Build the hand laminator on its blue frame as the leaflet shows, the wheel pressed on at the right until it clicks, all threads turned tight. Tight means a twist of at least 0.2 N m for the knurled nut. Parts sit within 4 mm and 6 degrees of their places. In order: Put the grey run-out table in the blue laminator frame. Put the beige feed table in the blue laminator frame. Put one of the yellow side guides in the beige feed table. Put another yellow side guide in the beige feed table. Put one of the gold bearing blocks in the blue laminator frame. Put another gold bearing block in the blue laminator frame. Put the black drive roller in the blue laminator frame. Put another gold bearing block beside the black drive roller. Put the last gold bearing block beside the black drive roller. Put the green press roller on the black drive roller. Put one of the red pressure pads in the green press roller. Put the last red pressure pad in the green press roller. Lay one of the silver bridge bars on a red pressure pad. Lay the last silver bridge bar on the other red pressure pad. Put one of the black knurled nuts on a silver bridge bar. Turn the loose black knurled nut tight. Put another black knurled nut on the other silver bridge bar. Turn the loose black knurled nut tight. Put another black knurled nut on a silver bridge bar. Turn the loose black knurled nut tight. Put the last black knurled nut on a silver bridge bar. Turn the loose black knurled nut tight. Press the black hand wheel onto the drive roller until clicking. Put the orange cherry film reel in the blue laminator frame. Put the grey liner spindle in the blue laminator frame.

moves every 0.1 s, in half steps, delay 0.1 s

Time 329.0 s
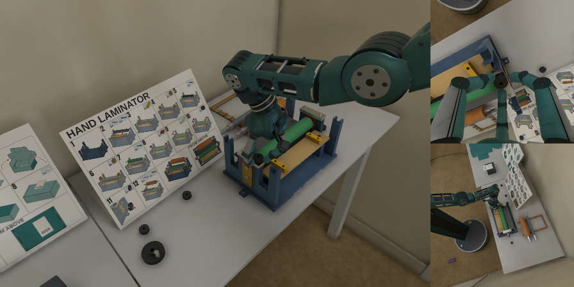C541 R519634393486599500401486502033t500476652i521512653m478512653e560558353

R500500498500380498500
R500500498500382500500
R500500498502382500500
R502500498502382500500
R502500498500382500500
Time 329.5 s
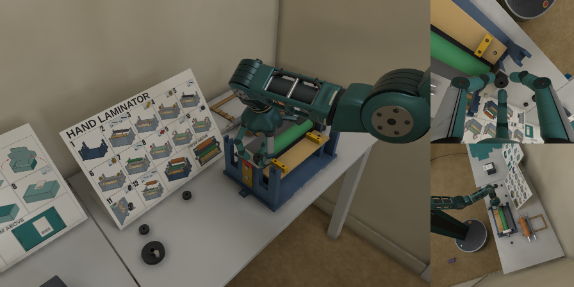C541 R519634393494599487454486412032t500476652i521512653m478512653e567569345

R502500498500380500500
R500500500500380502500
R500502502500382502500
R501502504500396502500
R499500504502440502500
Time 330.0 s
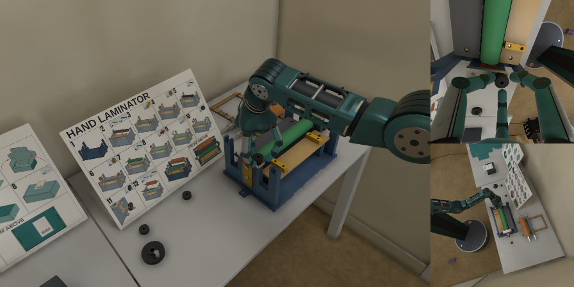C541 R519634393508599489555486418032t500477652i521512653m478512653e575574342

Rt500499500
hold
R502500500t500498501
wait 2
R502500500
hold
R502500500
